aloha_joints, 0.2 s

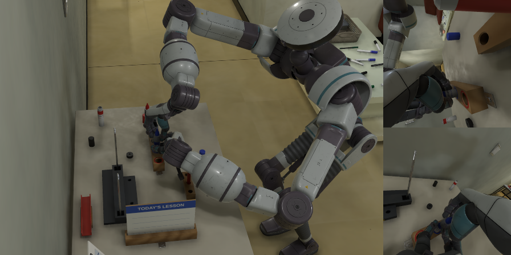R joints 147 23 -110 103 -97 103 -41, 745 -56 121, 0 1 -100, 44 -90 -1, 20, tips 21 37 153, 34 78 154, 9 77 155. L joints 93 35 -54 97 116 -66 -126, 744 -51 71, 43 -74 -52, 87 50 0, 17, tips 21 -39 153, 33 -76 154, 9 -75 155. Torso joints 287. Base. Camera 1307 1384 1384, -35 -70 -62, -91 41 4
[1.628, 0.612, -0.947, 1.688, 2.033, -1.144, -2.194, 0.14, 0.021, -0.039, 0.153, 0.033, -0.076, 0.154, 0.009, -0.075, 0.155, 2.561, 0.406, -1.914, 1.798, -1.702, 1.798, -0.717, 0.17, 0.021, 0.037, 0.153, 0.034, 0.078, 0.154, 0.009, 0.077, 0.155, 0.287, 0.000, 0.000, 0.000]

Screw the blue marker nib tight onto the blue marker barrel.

[1.628, 0.613, -0.947, 1.690, 2.032, -1.143, -2.194, 0.02, 0.023, -0.054, 0.149, 0.032, -0.066, 0.151, 0.008, -0.070, 0.153, 2.576, 0.470, -1.919, 1.895, -1.836, 1.671, -0.971, 0.19, 0.021, 0.035, 0.152, 0.034, 0.082, 0.154, 0.009, 0.079, 0.155, 0.287, 0.000, 0.000, 0.000]
